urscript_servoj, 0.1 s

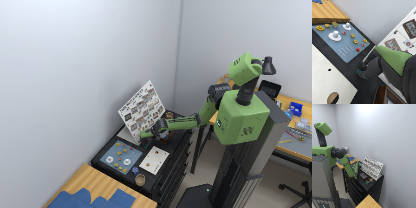R joints -4 20 107 -71 36, 462 -300 916, 1 2 -100, 88 -47 0, 7, tips 15 31 125, 15 63 125, 7 44 74, -10 41 66. Torso joints 856. Base. Camera 647 679 2147, -19 -73 -66, -97 24 2
servoj([-0.0650, 0.3445, 1.8652, -1.2357, 0.6221])
rq_move(236)
set_thumb([0.015, 0.031, 0.125])
set_index([0.015, 0.063, 0.125])
set_middle([0.007, 0.044, 0.074])
set_ring([-0.010, 0.041, 0.066])
set_torso([0.856])
set_base([0.000, 0.000, 0.0000])

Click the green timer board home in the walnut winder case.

servoj([-0.0632, 0.3461, 1.8715, -1.2446, 0.6250])
rq_move(237)
set_middle([0.007, 0.044, 0.075])
set_base([0.000, 0.000, -0.0001])
